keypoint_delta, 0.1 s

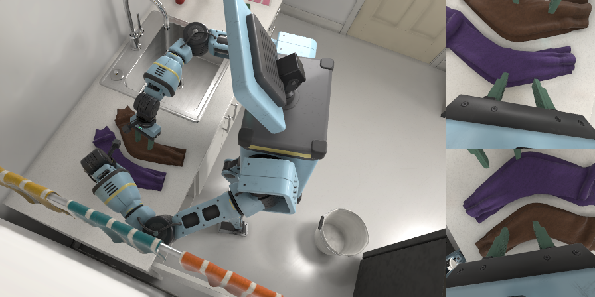R -230 1180 575, -16 96 -24, -83 0 56, 51. L -305 1185 453, 15 96 23, 83 0 -56, 51. Base. Camera 2173, 7 90 43, 100 -7 0

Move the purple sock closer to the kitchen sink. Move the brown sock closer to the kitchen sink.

R502499499500501501500500501 L502499499500501501500500501 B516504477
